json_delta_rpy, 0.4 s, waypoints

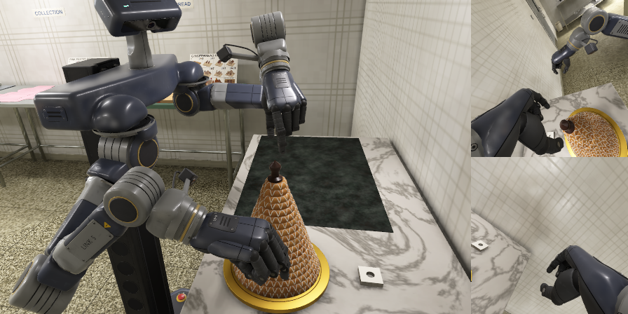R 416 -423 242, 43 0 -90, 90 0 43, 12, tips 15 28 124, 15 67 126, 7 43 74, -10 40 66, -22 39 59. L 400 -167 359, 0 0 -100, -38 93 0, 43, tips 15 -7 124, 15 -86 126, 7 -43 74, -10 -40 66, -22 -39 59. Base. Camera 456 -782 617, -21 88 -43, 98 21 -5

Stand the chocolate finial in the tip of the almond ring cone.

{"right": {"position": {"x": 0.0, "y": 0.3, "z": 0.0}, "rotation": {"roll": -0.1, "pitch": 0.0, "yaw": 0.0}, "thumb": {"thumb_x": 0.1, "thumb_y": 0.4, "thumb_z": 0.0}, "index": {"index_x": -0.2, "index_y": -0.3, "index_z": -0.1}, "middle": {"middle_x": -0.1, "middle_y": -0.7, "middle_z": -0.7}, "ring": {"ring_x": 0.0, "ring_y": 0.1, "ring_z": 0.0}, "little": {"little_x": 0.6, "little_y": 0.8, "little_z": -0.8}}, "left": {"position": {"x": -14.6, "y": 64.9, "z": 26.0}, "grip": 0.45, "thumb": {"thumb_x": -0.1, "thumb_y": -0.1, "thumb_z": 0.0}, "index": {"index_x": 0.4, "index_y": 0.3, "index_z": 0.3}, "middle": {"middle_x": 0.0, "middle_y": 0.0, "middle_z": 0.1}, "ring": {"ring_x": -0.1, "ring_y": -0.6, "ring_z": -0.5}, "little": {"little_x": 0.5, "little_y": -0.5, "little_z": -0.4}}, "base": {"forward": 0.0, "left": 0.2, "turn_left": 0.0}}
